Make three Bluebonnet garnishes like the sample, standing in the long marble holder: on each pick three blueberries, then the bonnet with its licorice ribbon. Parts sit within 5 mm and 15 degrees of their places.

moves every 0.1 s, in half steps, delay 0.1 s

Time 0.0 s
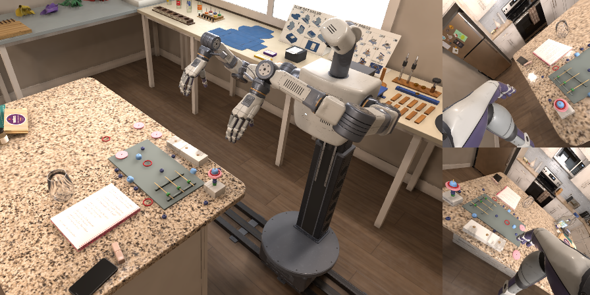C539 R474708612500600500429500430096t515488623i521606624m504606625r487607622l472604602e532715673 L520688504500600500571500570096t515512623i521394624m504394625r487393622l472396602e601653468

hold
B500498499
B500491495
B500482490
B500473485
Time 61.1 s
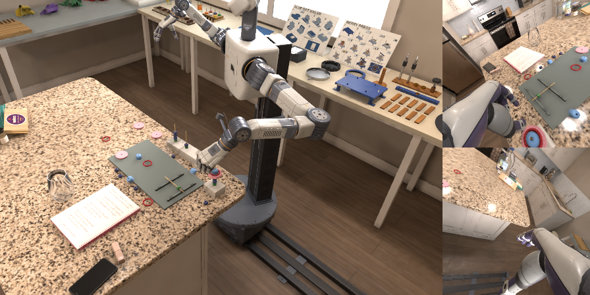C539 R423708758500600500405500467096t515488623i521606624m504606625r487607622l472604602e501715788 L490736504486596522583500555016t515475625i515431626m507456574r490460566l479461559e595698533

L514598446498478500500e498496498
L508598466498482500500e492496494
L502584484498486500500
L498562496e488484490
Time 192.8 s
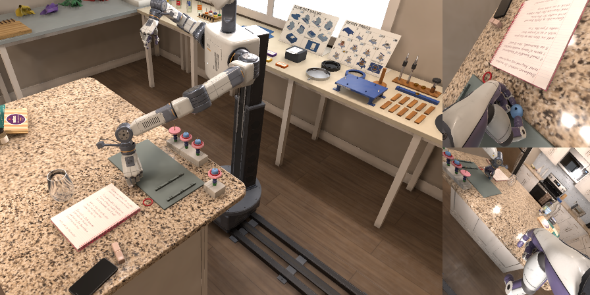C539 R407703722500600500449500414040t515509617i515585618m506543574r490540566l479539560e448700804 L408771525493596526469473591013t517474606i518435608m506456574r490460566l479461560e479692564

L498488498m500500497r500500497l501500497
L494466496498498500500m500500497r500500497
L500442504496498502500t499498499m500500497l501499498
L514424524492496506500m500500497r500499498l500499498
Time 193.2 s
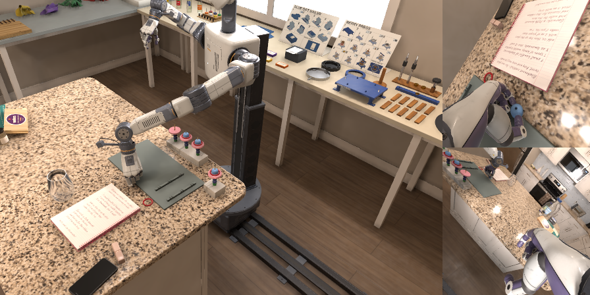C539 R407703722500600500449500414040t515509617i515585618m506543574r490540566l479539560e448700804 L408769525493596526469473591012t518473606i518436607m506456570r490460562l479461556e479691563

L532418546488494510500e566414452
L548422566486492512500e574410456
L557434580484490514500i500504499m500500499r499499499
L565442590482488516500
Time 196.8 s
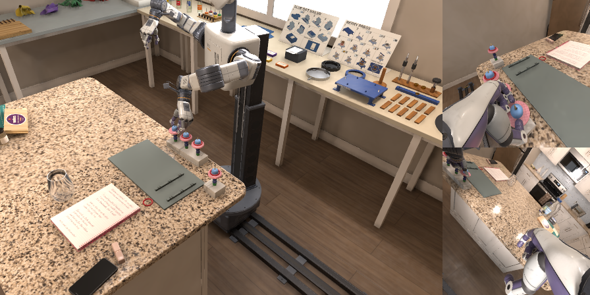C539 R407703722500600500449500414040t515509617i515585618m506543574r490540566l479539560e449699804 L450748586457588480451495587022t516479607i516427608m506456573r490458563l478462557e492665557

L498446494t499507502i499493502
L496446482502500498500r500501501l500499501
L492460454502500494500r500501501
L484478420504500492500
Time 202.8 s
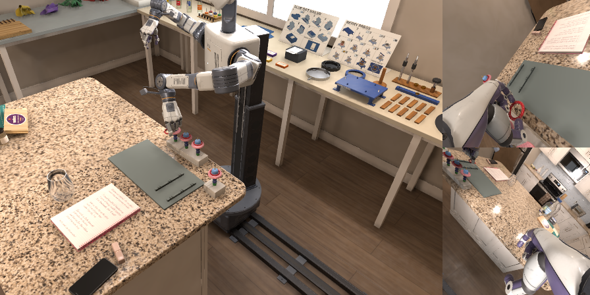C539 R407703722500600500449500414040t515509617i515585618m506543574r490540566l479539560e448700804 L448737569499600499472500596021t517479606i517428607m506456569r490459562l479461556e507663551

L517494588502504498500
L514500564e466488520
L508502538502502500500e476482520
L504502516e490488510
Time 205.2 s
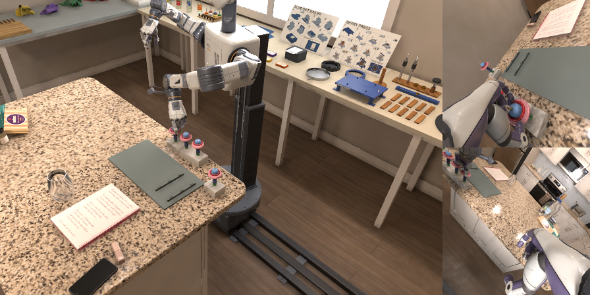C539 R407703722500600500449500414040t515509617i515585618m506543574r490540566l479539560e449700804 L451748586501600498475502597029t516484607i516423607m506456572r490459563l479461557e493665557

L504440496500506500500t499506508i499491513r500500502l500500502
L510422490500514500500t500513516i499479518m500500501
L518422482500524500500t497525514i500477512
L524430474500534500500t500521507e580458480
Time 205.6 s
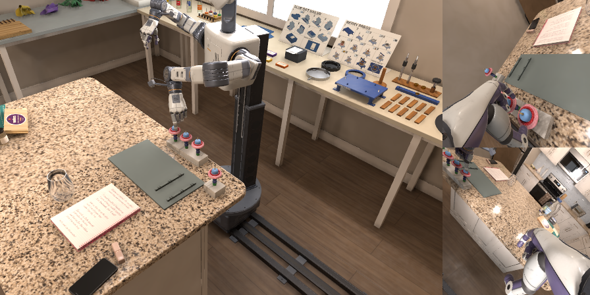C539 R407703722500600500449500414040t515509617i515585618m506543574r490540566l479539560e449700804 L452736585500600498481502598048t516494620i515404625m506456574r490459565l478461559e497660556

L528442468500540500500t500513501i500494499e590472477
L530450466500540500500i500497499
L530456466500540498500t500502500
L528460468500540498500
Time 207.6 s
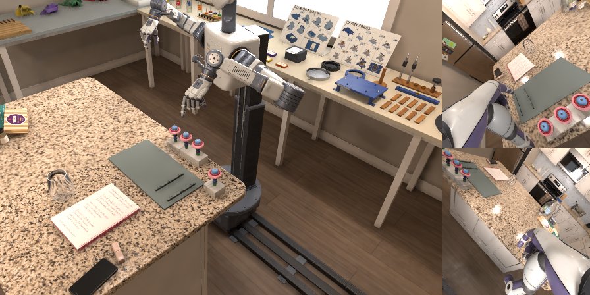C539 R407703722500600500449500414040t515509617i515585618m506543574r490540566l479539560e449699804 L475703559500600500571500570071t515512623i515395624m506456574r490459565l478461559e569680551

hold
hold
hold
hold
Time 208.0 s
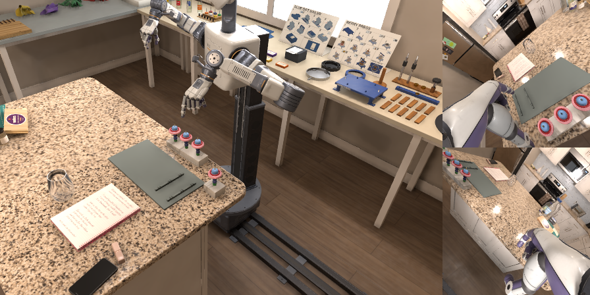C539 R407703722500600500449500414040t515509617i515585618m506543574r490540566l479539560e449699804 L475703559500600500571500570071t515512623i515395624m506456574r490459565l478461559e569679551

hold
hold
hold
hold
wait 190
done
